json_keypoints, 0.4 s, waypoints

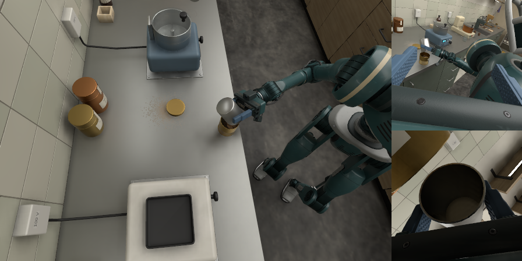R 344 -468 133, 95 -29 11, 22 89 41, 66. L 317 116 427, -23 -97 -7, -97 22 8, 110. Camera 697 -363 771, -33 -22 -92, -64 77 5
{"right": {"points": [230.2, -433.8, 120.5, 335.0, -506.1, 115.8, 353.9, -430.2, 150.9]}, "left": {"points": [343.8, 232.9, 435.2, 253.6, 130.5, 432.3, 380.0, 102.0, 421.6]}}

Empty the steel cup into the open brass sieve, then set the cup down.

{"right": {"points": [239.7, -446.0, 171.2, 342.9, -510.4, 138.5, 365.2, -450.8, 180.5]}}
